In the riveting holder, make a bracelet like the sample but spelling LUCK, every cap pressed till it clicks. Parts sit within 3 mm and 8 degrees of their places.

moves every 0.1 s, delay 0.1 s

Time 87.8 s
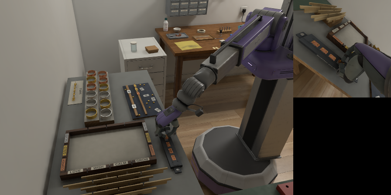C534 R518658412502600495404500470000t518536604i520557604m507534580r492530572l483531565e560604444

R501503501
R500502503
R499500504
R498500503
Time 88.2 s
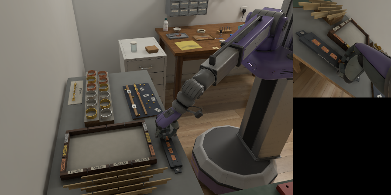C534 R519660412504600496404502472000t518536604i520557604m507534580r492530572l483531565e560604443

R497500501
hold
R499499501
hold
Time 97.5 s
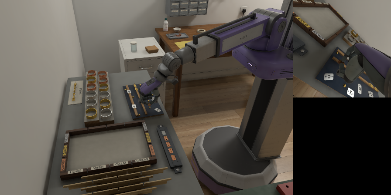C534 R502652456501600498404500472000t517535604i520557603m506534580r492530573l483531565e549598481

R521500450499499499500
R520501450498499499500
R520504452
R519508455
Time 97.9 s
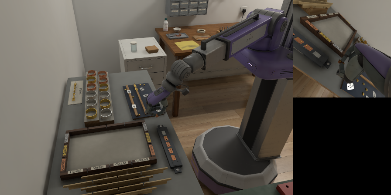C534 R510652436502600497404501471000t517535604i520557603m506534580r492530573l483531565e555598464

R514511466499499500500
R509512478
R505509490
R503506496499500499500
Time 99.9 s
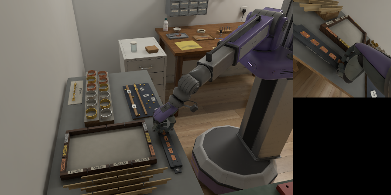C534 R516660420504600496404502472000t519535605i520557603m506534580r492530573l483531565e558604451

Rt499501499i500499499r500500499
Rt500500501i501500500r500500499
Ri500501500r499500500
Rt500499500r499500500
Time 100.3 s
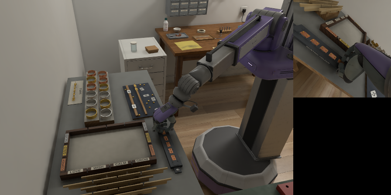C534 R516660420504600496404502472000t520535604i520557603m506534580r492530573l483531565e558605451

Rt500498500i500502500r500500499
Rt500497501r500500499
Rt499493502i499505501r501500500
Rt498491502i499508502m500501503r500501502l500500502
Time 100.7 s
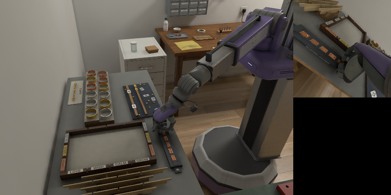C534 R516660420504600496404502472000t520534604i520559603m506534580r492530573l483531565e558605451

Rt497491501i498507502m500501505r500501503l500500504
Rt497494500i499504501r499501503
Rt498496499m500501503r500501503
Rt499500499i499502501m500501502l500501502
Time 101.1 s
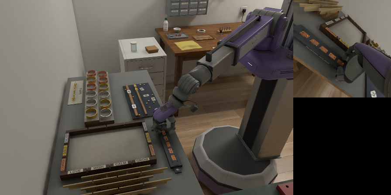C534 R516660420504600496404502472011t517524605i518565604m506535585r491531577l482531568e558604451

R500499501t500504499m500501502r500500501l500501503
R500497501t501504498i500498499m500500501l500501502
R502495502502502501500t501509497i501492497m500499497r500499496l501500498
R505492503504507503500t502513495i503487493m500498496l501499496
R506492503504508503500t500501501i499503501m500501501r499500500l500501501
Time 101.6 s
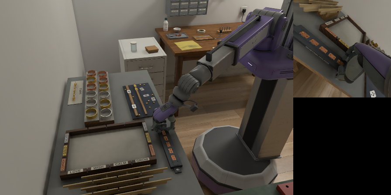C534 R516659421503600496404502472006t517529603i518563604m506536586r492531578l482532569e558604451

R504494502r500500502l500501502
R501497501501502501500
Rl500500502
hold
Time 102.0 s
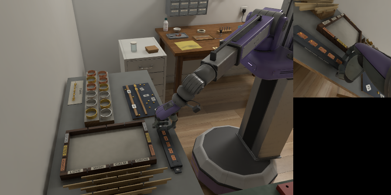C534 R518657421500600500402500480005t517531604i518565604m506536586r491531578l482532569e562602448

hold
R499495505500499500500
R497489511
R492486523
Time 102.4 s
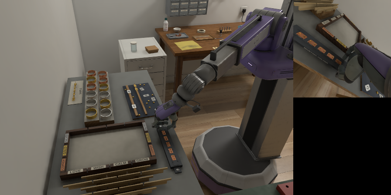C534 R517657422500600500402500479006t517530604i518566605m506537587r492531578l482532570e562602448

R488487534
R484490544500499500500
R483494550
R482497552500499500500
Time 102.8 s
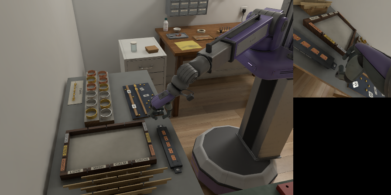C534 R512652436500600500402500478006t517530604i518566605m506537587r492531578l482532570e558598459

R482499552
R481499552
R481499552
R481499552500499500500
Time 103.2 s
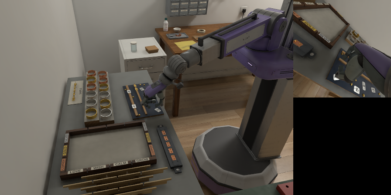C534 R505652456500600500403500478006t517530604i518566605m506537587r492531578l482532570e553598476

R482499551
R482499552
R482499553
R482499552501499501500
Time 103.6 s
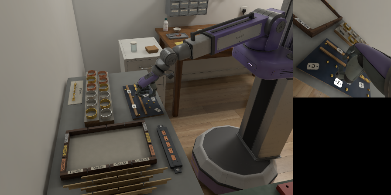C534 R498652476500600500403500477006t517530604i518566605m506537587r492531578l482532570e547597493

R481499552
R481499552
R482500551500500500500
R483503550
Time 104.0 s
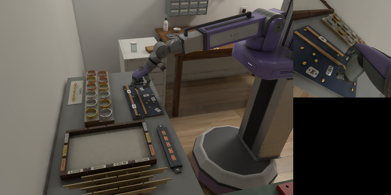C534 R490652496500600500403500475006t517530604i518566605m506537587r492531578l482532570e541598510

R484506547
R487508537500499500500
R491509525
R496507513
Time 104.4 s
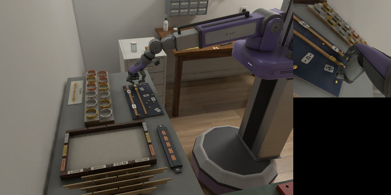C534 R484655512500600499403500474006t517530604i518566605m506537587r492531578l482532570e535600525

R499505506
R500503502
hold
hold
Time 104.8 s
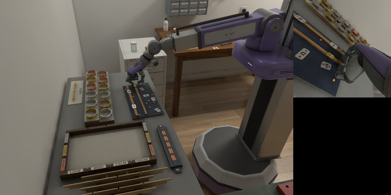C534 R483657515500600500403500474006t517530604i518566605m506537587r492531578l482532570e534602528

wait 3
R501499500
hold
R501499500
hold
hold
R499502498
R498506496
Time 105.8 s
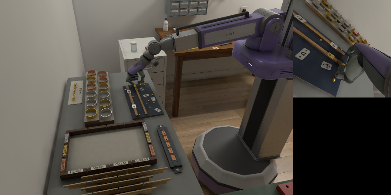C534 R483657514500600500403500474006t517530604i518566605m506537587r492531578l482532570e534602527

R498507496
R499505498
hold
hold
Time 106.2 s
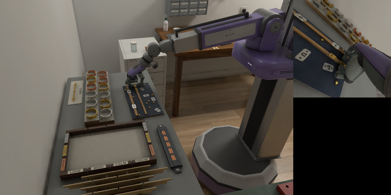C534 R483660513500600500403500474006t517530604i518566605m506537587r492531578l482532570e533604526

R501499501
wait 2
Rt500503500i500497500
Rt500505500i500496500
Ri500496499
Ri501495499
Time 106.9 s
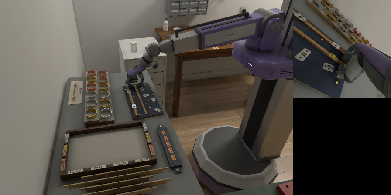C534 R483660513500600500403500474003t517532604i518564605m506537587r492531578l482532570e533604526

Ri501495499
Rt500501500
Rt500502500i500496499
Rt500501500i500496499
